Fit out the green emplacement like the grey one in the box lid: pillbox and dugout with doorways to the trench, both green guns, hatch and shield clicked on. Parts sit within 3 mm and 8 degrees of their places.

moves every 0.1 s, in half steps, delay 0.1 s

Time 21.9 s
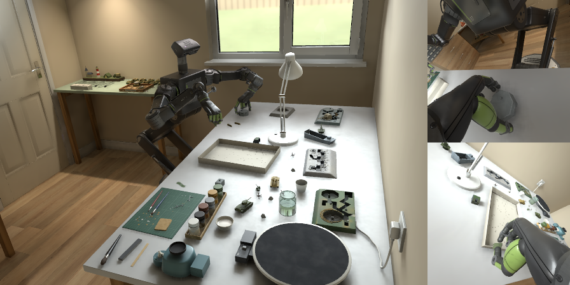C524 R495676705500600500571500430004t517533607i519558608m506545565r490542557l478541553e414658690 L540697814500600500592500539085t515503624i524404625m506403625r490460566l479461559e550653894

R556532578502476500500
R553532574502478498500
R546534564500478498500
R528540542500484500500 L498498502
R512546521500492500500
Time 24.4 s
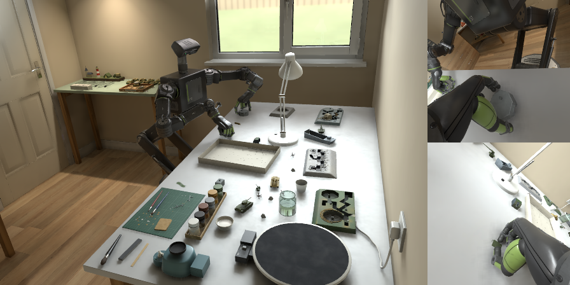C524 R508704722500600500587500450004t518533607i518558608m506545565r490542557l478541553e422672694 L540697815500600500592500539085t515503624i524404625m506403625r490460566l479461559e550653894

hold
Rt500502499i500498499
Rt500500499i500499500
Rt500498500i500502500
Rt500495501i499505500
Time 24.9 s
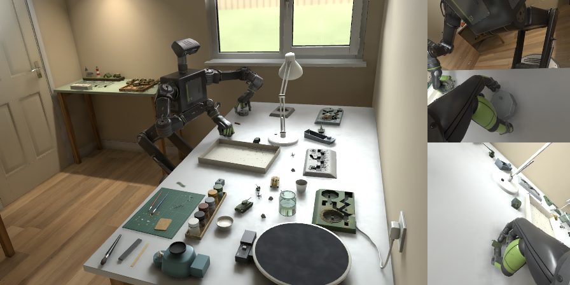C524 R508704722500600500587500450004t518532607i518559608m506545565r490542557l478541553e422672694 L540697815500600500592500539085t515503624i524404625m506403625r490460566l479461559e550653894

Rt500492500i499510499m500499502r500500502l500500502
Rt499495500m500499505l500500503
Rt499498499m500499507r500497504l500499503
Ri500501500m500500506r500497504l500500503
Rm500500504r500498504l500500502
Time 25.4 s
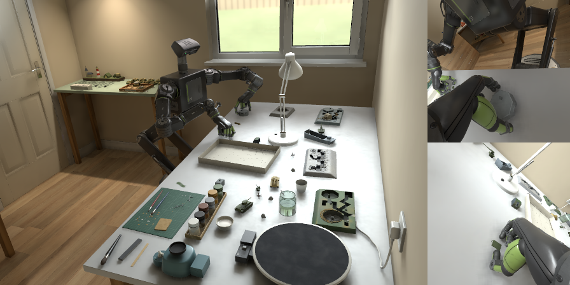C524 R508704722500600500587500450016t517525607i517568607m506543570r490541560l478541555e422672694 L540697815500600500592500539085t515503624i524404625m506403625r490460566l479461559e550653894

R500496502l500500502
R500494502m500500501r500500502
R498492500m500500501
R498492500r500501502l501500501
hold
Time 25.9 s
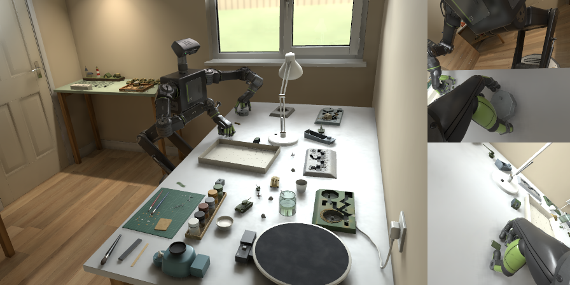C524 R508703722500600500587500450015t517526606i517568607m506543574r490539565l478540558e423671694 L540697815500600500592500539085t515503624i524404625m506403625r490460566l479461559e550653894

Rl501499501
hold
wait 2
R500502502500504498500
R500506502500506498500
R498506502500504500500
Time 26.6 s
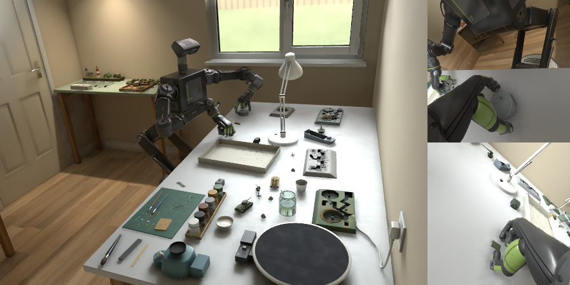C524 R508703722501600500586500449015t517526606i517568607m506543574r490540566l479539559e423672694 L540697815500600500592500539085t515503624i524404625m506403625r490460566l479461559e550653894

R498506502500502500500
R498506502
R498504502
R498502500
hold
Ri500500501
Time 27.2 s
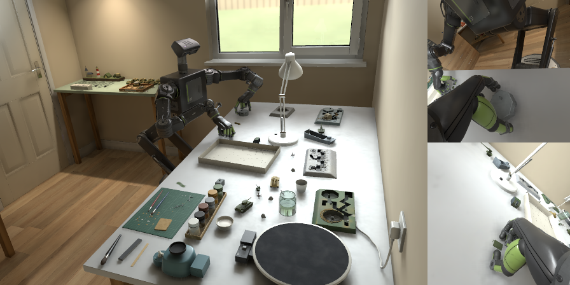C524 R508705722501600500585499448015t517526606i517568607m506543574r490540566l479539559e423673695 L540697815500600499592500539085t515503624i524404625m506403625r490460566l479461559e550653894

hold
Rt500505500i500496501
R498502502
Ri500496500
Ri501495500
Rt500501500
Rt500502500i500496501
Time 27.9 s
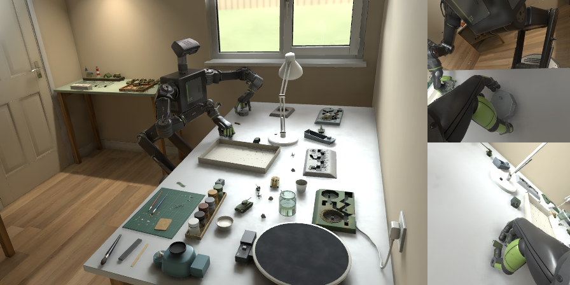C524 R508705722501600500585499448008t517530606i518563607m506543574r490540566l479539559e423673695 L540697815500600499592500539085t515503624i524404625m506403625r490460566l479461559e550653894

Rt500503500i500496501
Rt500503500i500496500
Rt501503500i501495500
Rt501500499i500499499
Rt501503498i501497498m500500497r500500497l500500498
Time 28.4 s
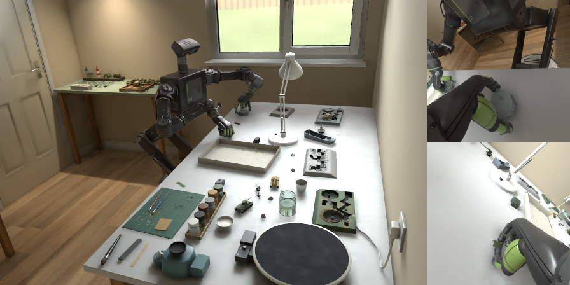C524 R508705722501600500585499448004t517533607i518559608m506543574r490540566l479539559e423673695 L540697815500600499592500539085t515503624i524404625m506403625r490460566l479461559e550653894

hold
Ri500496499m500500497r500500497l501500497
R498500500i500496499m500500497r500500497
R498496500m500500497r500500497l501500498
R498492500m500500497r500500497l500500498
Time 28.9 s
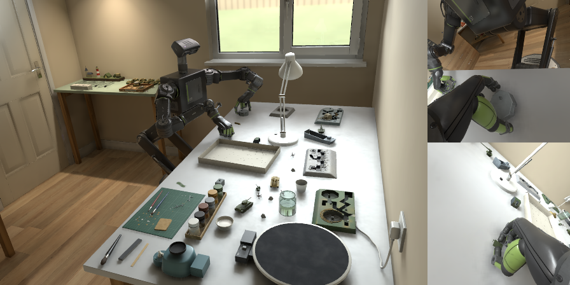C524 R508705723501600500585499448003t518533606i518559608m506543570r490540562l479539556e423673695 L540697815500600499592500539085t515503624i524404625m506403625r490460566l479461559e550653894

R498488500
R500484500m500500497r500501498l500501498
R500480500
R500478502
R498476502m500501499r500501499l500501499
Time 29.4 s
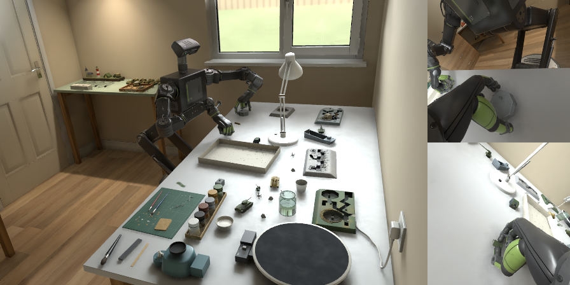C524 R508702722501600500585500448003t518533606i518559608m506543566r490540559l479540553e424672694 L540697815500600500592500539085t515503624i524404625m506403625r490460566l479461559e550653894

R498472500
R498472500
R500476500t499503498r499501499
R500482502
R498490500
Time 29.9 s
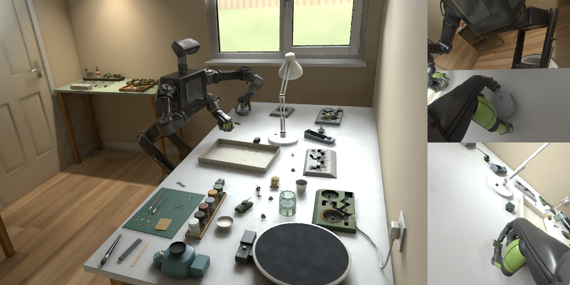C524 R508695722501600500585499448004t518533606i518559608m506544565r490542558l478541552e425669694 L540697815500600500592500539085t515503624i524404625m506403625r490460566l479461559e550653894

hold
hold
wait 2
Lt500494500i500506500m500505500
hold
Lt500495500i500505500m501505500
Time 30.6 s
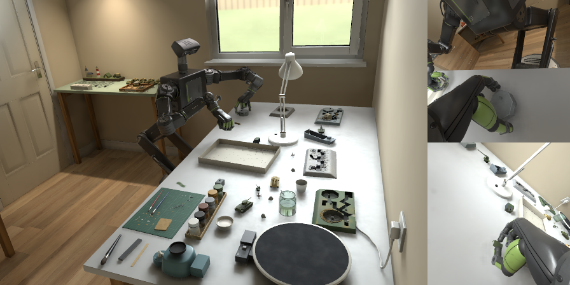C524 R508694722500600500585500448004t517533606i518559608m506544565r490542557l478541552e426669693 L540697815500600500592500539082t515502624i524405625m506404625r490460566l479461559e550653894

Lt500495500i500506500m501505500
Lt500495500i500506500m500505500
Lt500495500i500506500m500505500
Lt500495500i500505500m500505500
Lt500495500i500505500m500505500
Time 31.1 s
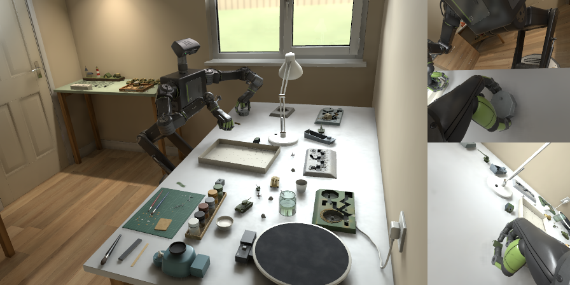C524 R508694722500600500585500448004t517533606i518559608m506544565r490542557l478541552e426669693 L540697815500600500592500539066t515494624i524414625m506412625r490460566l479461559e550653894

Lt500501500i499500500m500505500
Lt500497500i499501500m500501500
Lt500490500i499504500m500502500r500500498l500500499
Lt500483499i500507500m500504499r500500497l500500497
L498488500i500508500m500506499r500500497
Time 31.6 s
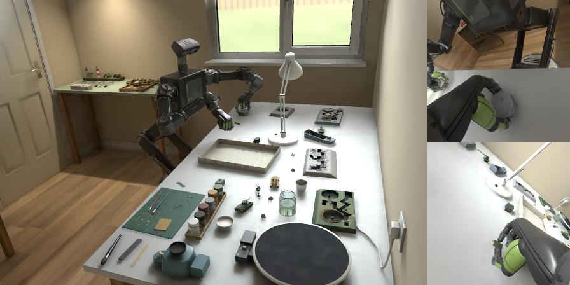C524 R508694722500600500585500448004t517533606i518559608m506544565r490542557l478541552e426669693 L540697815500600500592500539061t515492624i523416625m506416626r490460565l479461559e550653894

L498470500t501484499i500509500m500508499r500500497l501500497
L498448500r500500497
L498432500i499509499r500500497l501499498
L498416500500496500500r500500497l500500498
L498402500500490500500
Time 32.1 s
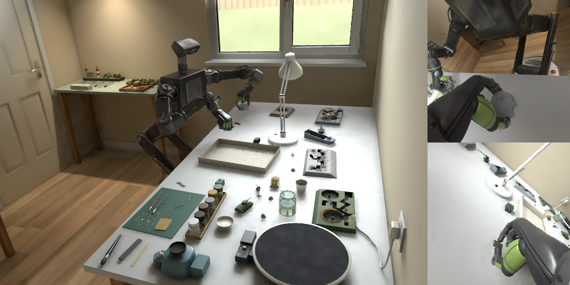C524 R508694722500600500585500448004t517533606i518559608m506544565r490542557l478541552e426669693 L540684815500600499592500540060t515491624i524417625m507416625r490460561l479460554e550650893

L498412500500476500500t502484499r500499497l500500498
L498442500500456500500
L500470502500442500500
Rt500503499i501495497 L500488502500440500500r499499499l500499499e470486549
L498498502500440500500
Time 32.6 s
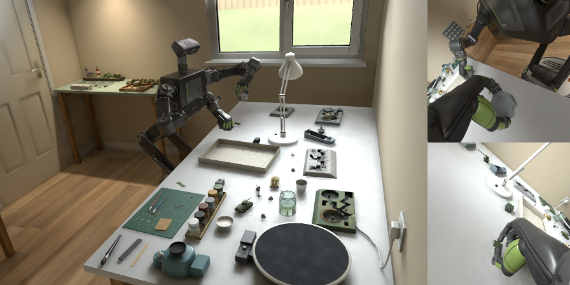C524 R508694722500600500585500448004t517533606i518559608m506544565r490542557l478541552e426669693 L540668815501600500571500570060t516491624i524417625m507416625r490459557l479460552e548645897

L498498500500440500500
L498498500500440500500r500499499l500499499
L498498500500440500500
L498498500500440500500
L498498500498438500500
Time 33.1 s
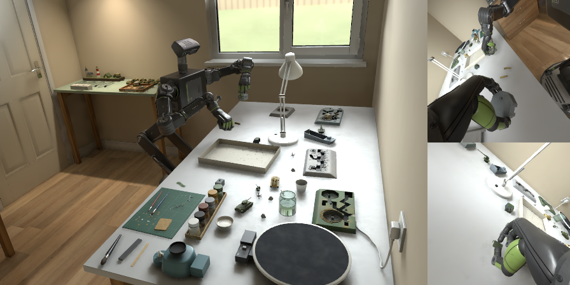C524 R508694722500600500585500448004t517532607i518558607m506544565r490542557l478541552e426669693 L540668815500600500522500598060t516491624i524417625m507416625r490458556l478458551e541643908

L498498500498440500500
L498498500500440500500
L498498500500440500500
L498496500500444500500
L498496500500454500500
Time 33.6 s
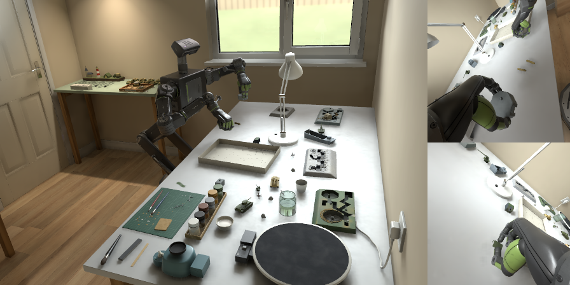C524 R508694722501600500585500448004t517532607i518558607m506544565r490542557l478541552e426669693 L540668815500600500466500594060t516491624i524417625m507416625r490458556l478458551e539642911

L498498498500466500500
L500500500500480500500
L500498500500492500500
L498498500
Rt500504497i501497499
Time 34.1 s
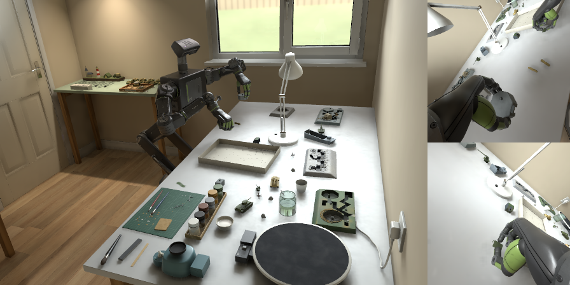C524 R508694722501600500585500448004t517532607i518558607m506544565r490542557l478541552e426669693 L540668815500600500446501584060t516491624i524417625m507416625r490458556l478458551e541641908

hold
R498486500
R500462500
R495438497
R485420491500502500500
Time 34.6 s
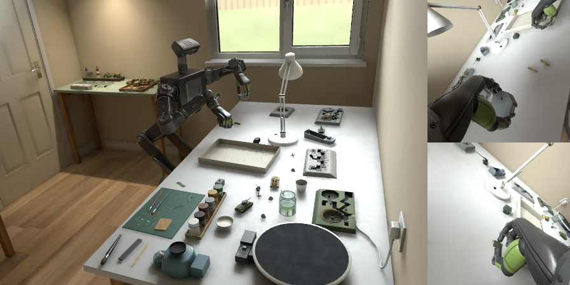C524 R508689722501600500585499448004t517533606i519559608m506544565r490542557l478541552e427667693 L540668815500600500446500584060t516491624i524417625m507416625r490458556l478458551e541641908

R464420477500506500500e480454486
R439438457500508502500
R421458444500510502500
R414474438502510500500
R412480438502510500500
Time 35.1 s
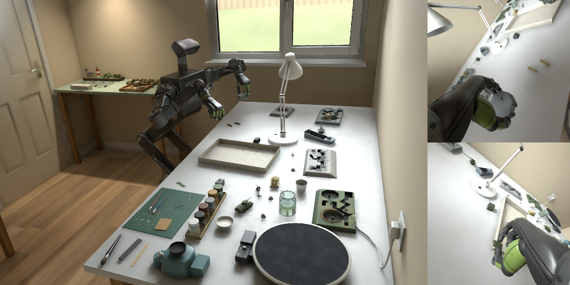C524 R493672712500600500582500442004t517533606i519559608m506544565r490542557l478541552e417657690 L540668815500600500446500584060t516491624i524417625m507416625r490458556l478458551e541641908

R412482440500512500500
R412482440498512502500
R414482440500512502500
R416482440500510502500
R420484443500510500500
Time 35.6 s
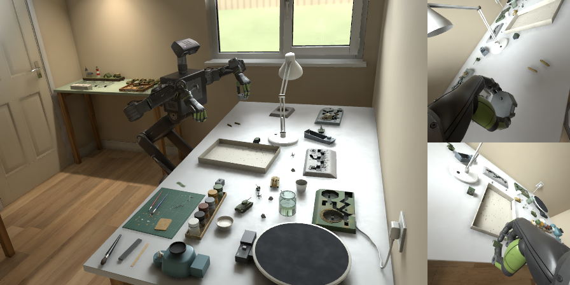C524 R469668696500600500575500434004t517533606i519559608m506544565r490542557l478541552e383647696 L539668815500600500446500584060t516491624i524417625m507416625r490458556l478458551e541641908

R434484452500510500500
R452488466
R471494480500504500500
R489498492
hold
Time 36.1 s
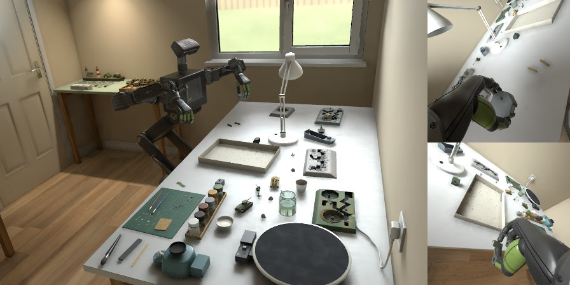C524 R455665686500600500571500429004t517533606i519559608m506544565r490542557l478541552e364636709 L539668815501600500446500584060t516491624i524417625m507416625r490458556l478458551e541641908

hold
hold
hold
R504500499
hold
hold
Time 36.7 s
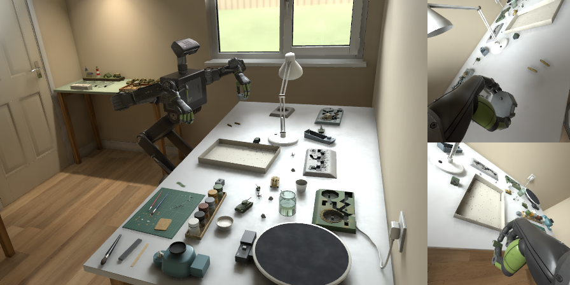C524 R456665686500600500571500429004t517533606i519559608m506544565r490542557l478541552e364636709 L539668815501600500446500584060t516491624i524417625m507416625r490458556l478458551e541641908

hold
R500496500 L502498500e496488501
R500490500e503498496 L502490500e498484502
R502480500e503486496 L500480500e500480500
R502470500e500470500 L500472500e500472498
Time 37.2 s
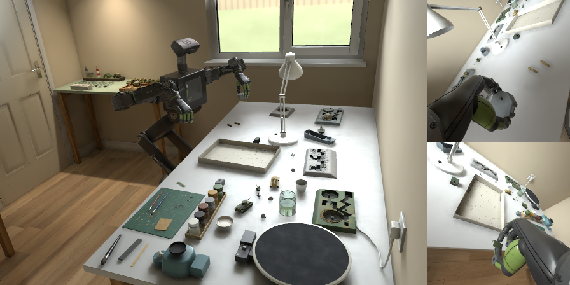C524 R455664686500600500570500429004t517533606i519559608m506544565r490542557l478541552e365636709 L539666815501600500446500584060t516491624i524417625m507416625r490458556l478458551e541639908

R502464500e500462500 L502464500t500484499r500499500e500462500
R502454500e500454500 L502454500e500454500
R502446500e502452498 L502446500e500450498
R500440500e505456497 L500440500e503450496
R500448500e502456498 L500448500e503454496
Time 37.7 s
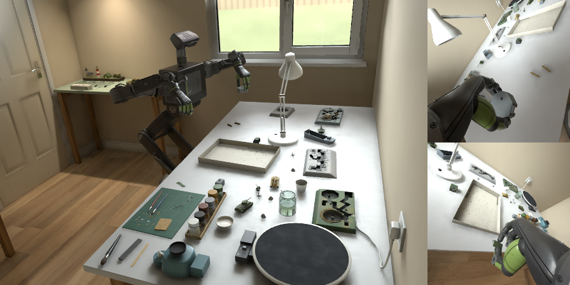C524 R456651686500600500570500429004t517533606i519559608m506544565r490542557l478541552e365626708 L539654815501600500446500584060t515491624i524417625m507416625r490457556l478458551e541628908

R502452500e500456500 L502454500e500456498
R502458500t501503499i500495498e500458500 L502460500e500458500
R500460500e500458500 L502458500e500458500
R500458500e500456500 L500456500e500456500
R500456500e500454500 L500456502e500454500
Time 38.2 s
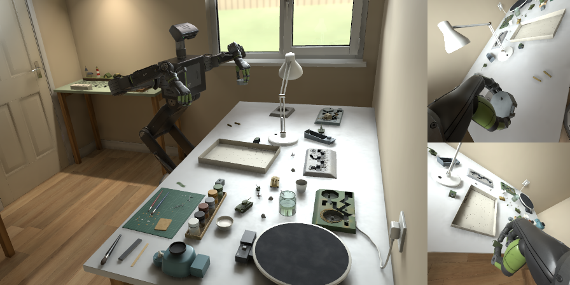C524 R455639686500600500570500429004t518533607i518558608m506544565r490542557l478541552e365614708 L539641814501600500446500584060t515491624i524417625m507416625r490457556l478458551e541616908

R502452502e502454498 L500454502e500454500
R502452502e502454498 L502454500e500454500
R502454500e500454500 L502454500e500454500
R500454500e500454500 L500454500e500454498
R500452500e500454500 L500454500e500454498
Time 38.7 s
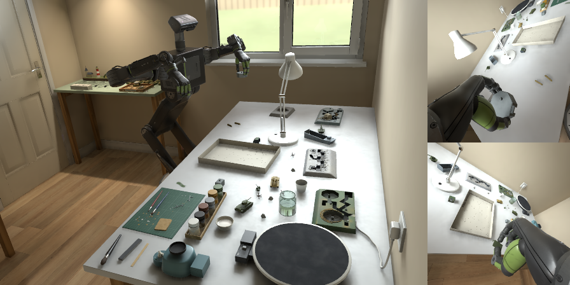C524 R456626686500600500570500429004t518533607i518558608m506544565r490542557l478541552e365601708 L539629814500600500446500584060t515491624i524417625m507416625r490457556l478458551e541603908

R500454500e500454500 L500454502e500456500
R500454500e500454500 L500454502e500456500
R500456502e500454500 L500456502e500454500
R500456502e500454500 L502456500e500454500
R500458502e498454502 L502460500e500456500
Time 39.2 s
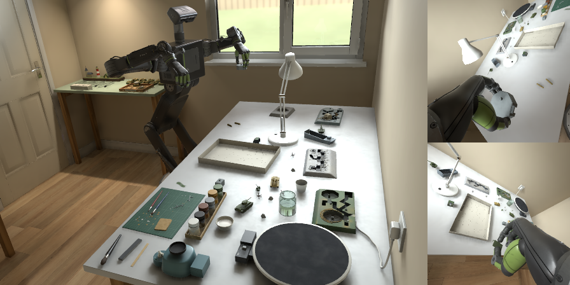C524 R456614686500600500570500429004t518533607i518558608m506544565r490542557l478541552e365589708 L539617814500600500446500584060t515491624i524417625m507416625r490457556l478458551e541591908

R500466500e497454504 L500468502e498460502
R500476500e497466504 L498476502e500474502
R500486502e500484502 L500486502e500486500
hold
Lt502484499
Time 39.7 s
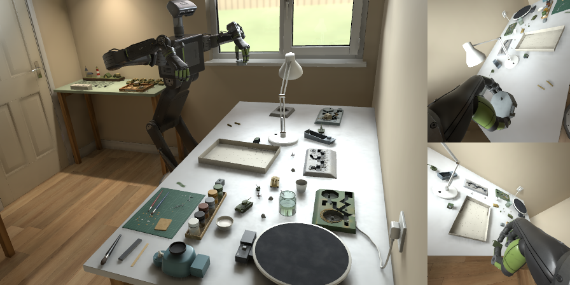C524 R456608685500600500570500429004t518533607i518558608m506544565r490542557l478541552e365579709 L540611814500600500446500584060t515491624i524417625m507416625r490457556l478458551e541582908

hold
hold
B501499500
B503497499
B506493498
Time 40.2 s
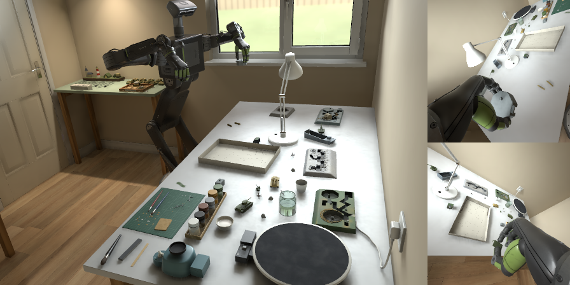C524 R456607686500600500570500429004t518533607i518558608m506544565r490542557l478541552e365579708 L540610814500600500446500584060t516491624i524417625m507417625r490457556l478458551e541582908

B509489497
B513485497
B517481496
B520477495
B522473493
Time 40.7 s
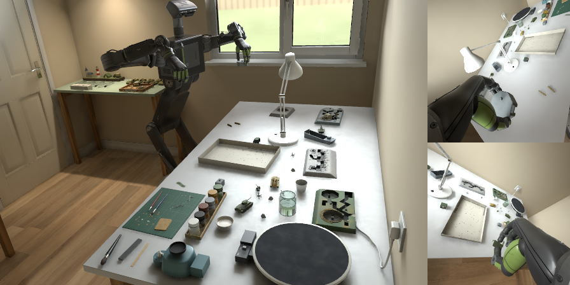C524 R455607675500600500570500428004t518533607i518558608m506544565r490542557l478541552e364579700 L541610803501600500447501585060t516491624i524417625m507417625r490457556l478458551e543582898

B525470492
B528467492
L498498498 B531464492
B533461491
B535458490
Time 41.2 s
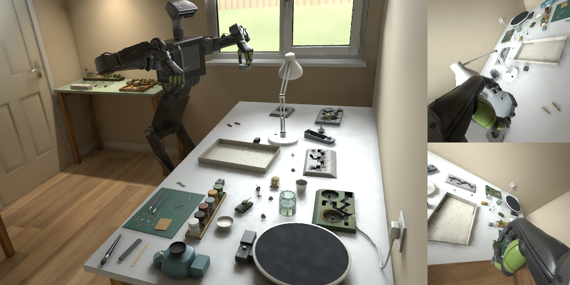C524 R453607654500600500568500426004t518533607i518558608m506544565r490542557l478541552e363579680 L542610780500600500449501586060t516491624i524417625m507417625r490457556l478458551e547582873

B538455489
B540453489
B541451488
Rt499504498 B543450488
B544448488
